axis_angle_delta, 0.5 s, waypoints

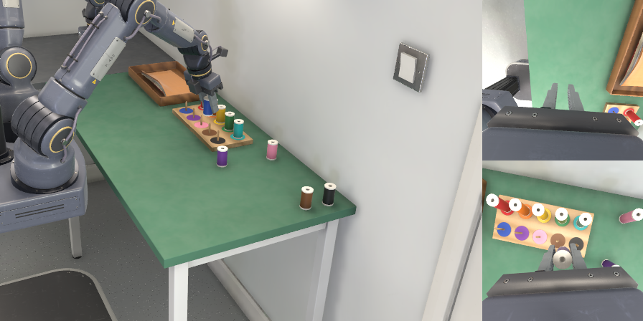R 576 -8 895, 32 10 -94, 29 -96 0, 29. L 351 349 932, 0 0 -100, 100 0 0, 20. Base. Camera -162 -1472 1617, 44 76 -48, 88 -48 6

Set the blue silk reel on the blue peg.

right position: 1.8 18.6 -1.5; rotation: 0.02 -0.01 1.00 18.4; gripper: 2.3
left position: 0.0 0.0 0.0
base: 0.0 0.0 0.0
